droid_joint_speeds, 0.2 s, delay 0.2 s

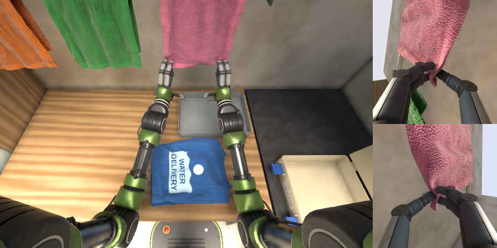R joints -9 1 107 0 -13 0, 664 -130 411, 70 11 70, -69 -11 71, 0, tips 0 -8 142, 12 9 144, -12 9 144. L joints -15 3 105 0 -13 0, 663 64 412, 69 -19 70, 68 -18 -71, 0, tips 0 6 142, 12 -8 144, -12 -9 144. Torso joints 668. Base. Head 0 57. Camera 103 0 860, 54 0 -84, 0 -100 0

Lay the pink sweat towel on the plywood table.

[-0.01, -0.04, 0.22, -0.04, -0.22, 0.05, 1.00, 0.000, 0.000, 0.000, 0.000, 0.000, 0.000, 0.000, 0.000, 0.000, -0.01, -0.05, 0.20, -0.05, -0.17, 0.06, 1.00, 0.000, 0.000, 0.000, 0.000, 0.000, 0.000, 0.000, 0.000, 0.000, 0.000, 0.000, 0.000, 0.00, 0.00, 0.00]
